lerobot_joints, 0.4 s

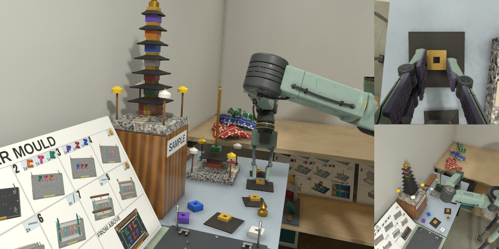R joints -41 107 102 129 79 94 -9, 551 -38 36, -10 39 -92, 97 25 0, 27. Torso joints 609. Base. Camera 300 1048 427, 43 -88 -21, -89 -45 5
{"j1.pos": -41.2, "j2.pos": 107.3, "j3.pos": 101.6, "j4.pos": 128.6, "j5.pos": 79.4, "j6.pos": 93.9, "j7.pos": -8.7, "grip.pos": 23, "t1.pos": 609.1, "forward.pos": 0.0, "left.pos": 0.0, "turn_left.pos": 0.0}

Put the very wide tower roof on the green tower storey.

{"j1.pos": -42.0, "j2.pos": 111.3, "j3.pos": 94.4, "j4.pos": 127.8, "j5.pos": 73.4, "j6.pos": 97.4, "j7.pos": -4.6, "grip.pos": 15, "t1.pos": 609.2, "forward.pos": 0.1, "left.pos": 0.0, "turn_left.pos": 0.0}
